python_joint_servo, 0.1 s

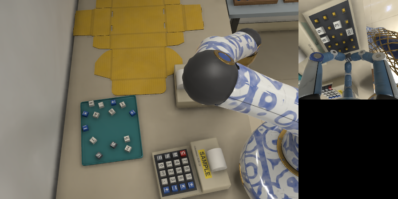R joints 0 59 -69 140 84 54 95, 209 -255 74, 1 0 -100, -67 74 -1, 17, tips 0 -17 133, 14 7 133, -15 8 132. Torso joints 592. Base. Camera 453 251 974, 2 -48 -88, -100 4 -4
arm.servo_j([0.004, 1.030, -1.199, 2.443, 1.465, 0.940, 1.666])
arm.gripper.move(0.017)
arm.move_thumb(0.000, -0.017, 0.133)
arm.move_index(0.014, 0.007, 0.133)
arm.move_middle(-0.015, 0.008, 0.132)
torso.move(0.592)
base.move(0.000, 0.000, 0.000)

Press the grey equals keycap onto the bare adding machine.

arm.servo_j([0.074, 1.085, -1.143, 2.454, 1.561, 0.933, 1.732])
arm.gripper.move(0.002)
arm.move_thumb(0.000, -0.013, 0.130)
arm.move_index(0.008, 0.005, 0.129)
arm.move_middle(-0.009, 0.005, 0.129)
